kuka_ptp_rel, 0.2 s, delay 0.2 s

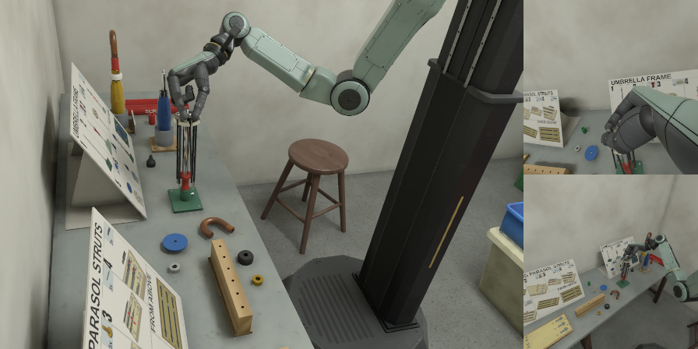R joints 28 13 102 48 -87 5, 617 -50 278, 5 71 -70, 99 -11 -4, 0, tips 20 41 149, 22 67 151, 8 54 76, -13 52 68. Torso joints 735. Base. Camera 759 895 757, -29 -78 -55, -96 27 12

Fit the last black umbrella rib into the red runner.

GRIP(5.7)
SET_thumb({thumb_x -0.2, thumb_y -5.8, thumb_z 0.1})
SET_index({index_x -1.1, index_y 5.4, index_z 0.0})
SET_ring({ring_x 0.0, ring_y -0.1, ring_z 1.0})
